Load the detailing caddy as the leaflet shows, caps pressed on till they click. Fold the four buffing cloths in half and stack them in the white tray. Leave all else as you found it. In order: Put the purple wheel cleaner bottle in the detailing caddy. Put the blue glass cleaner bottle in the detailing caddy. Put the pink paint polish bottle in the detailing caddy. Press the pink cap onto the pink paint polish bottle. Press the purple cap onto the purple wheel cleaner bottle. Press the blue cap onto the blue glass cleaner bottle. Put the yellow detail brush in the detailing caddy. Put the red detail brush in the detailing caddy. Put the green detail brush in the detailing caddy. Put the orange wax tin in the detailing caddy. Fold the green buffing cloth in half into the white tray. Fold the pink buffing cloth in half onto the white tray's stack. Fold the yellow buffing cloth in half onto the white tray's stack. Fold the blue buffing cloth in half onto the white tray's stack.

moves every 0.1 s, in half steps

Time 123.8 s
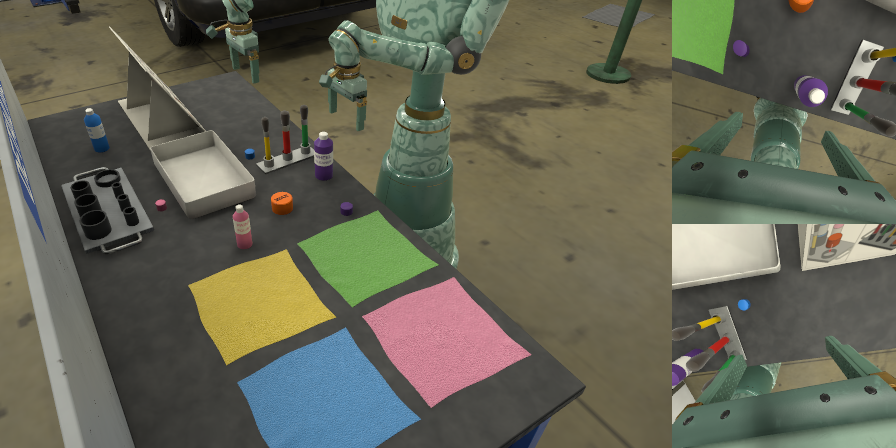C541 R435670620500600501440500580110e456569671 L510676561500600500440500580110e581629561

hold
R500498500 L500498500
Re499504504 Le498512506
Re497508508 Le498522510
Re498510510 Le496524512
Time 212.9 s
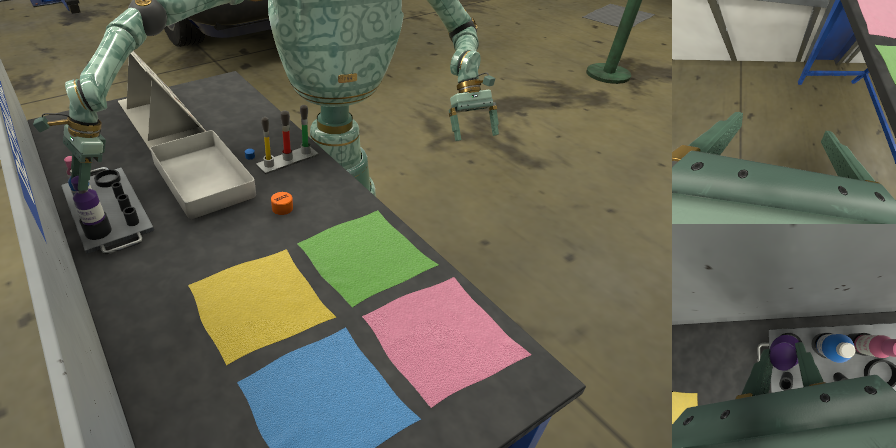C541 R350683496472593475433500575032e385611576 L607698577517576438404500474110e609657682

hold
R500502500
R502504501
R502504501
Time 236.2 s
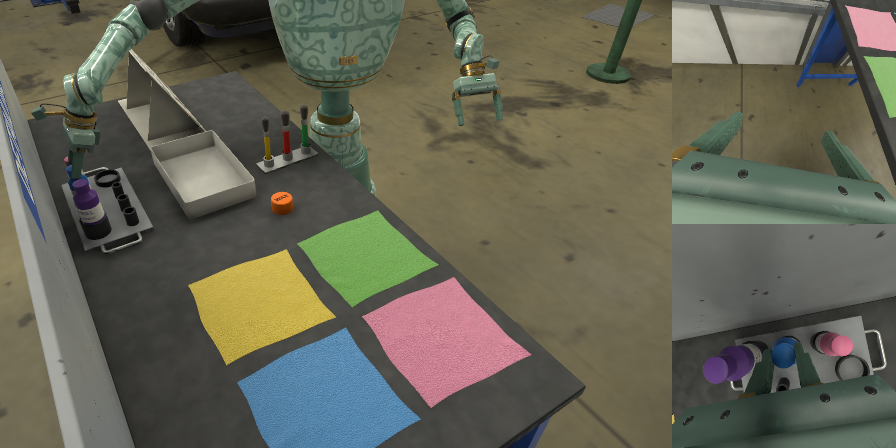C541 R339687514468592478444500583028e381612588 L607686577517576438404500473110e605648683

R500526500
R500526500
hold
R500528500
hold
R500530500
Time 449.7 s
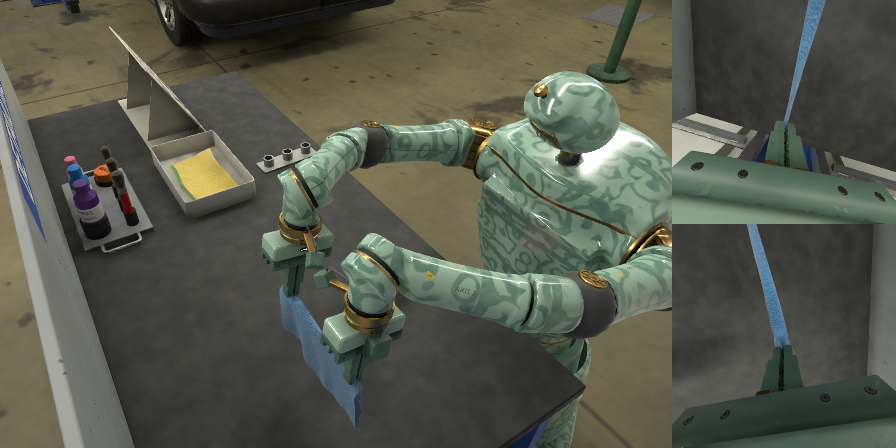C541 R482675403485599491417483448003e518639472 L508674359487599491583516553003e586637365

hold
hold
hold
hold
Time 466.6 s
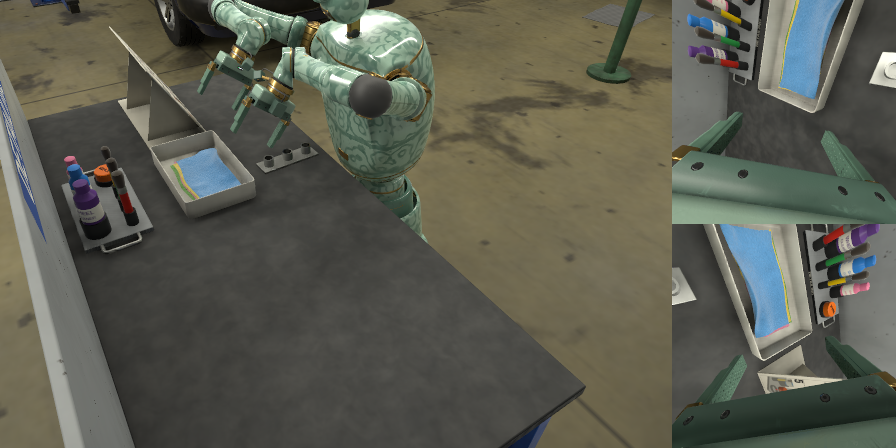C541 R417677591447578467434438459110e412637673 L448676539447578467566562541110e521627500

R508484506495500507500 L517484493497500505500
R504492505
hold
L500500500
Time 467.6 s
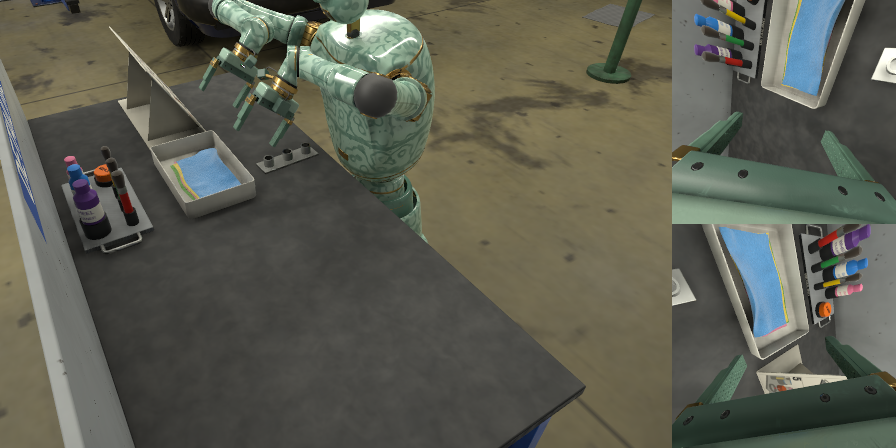C541 R417676592446577466435436460110e413635674 L449675538446577466566563541110e523626500

hold
hold
hold
hold
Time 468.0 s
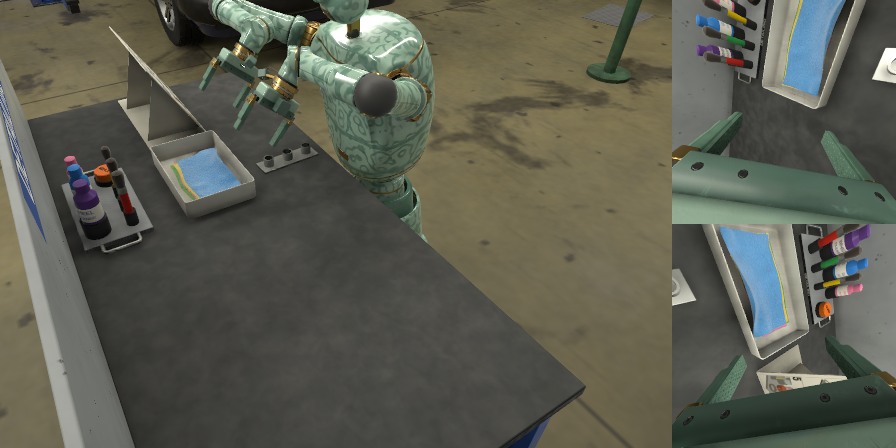C541 R417676592446577466435436460110e413635674 L449674538446577466565564541110e523626500

hold
hold
hold
hold
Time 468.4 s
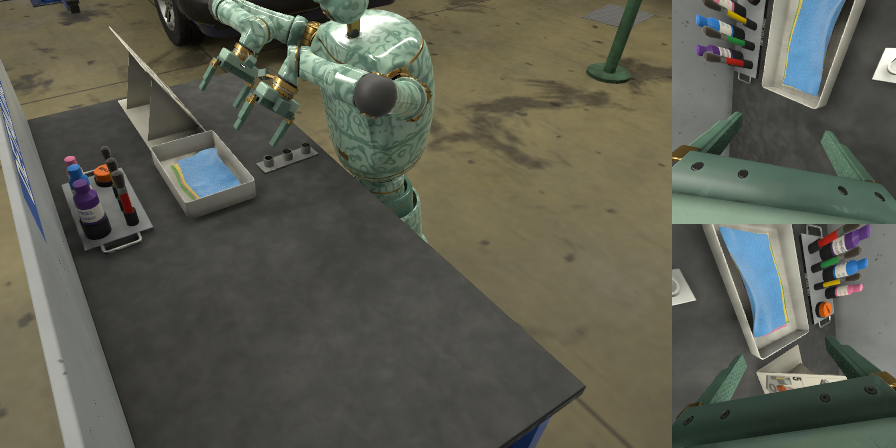C541 R417676592446577466435436460110e413635674 L449674538446577466565564541110e523626500

done
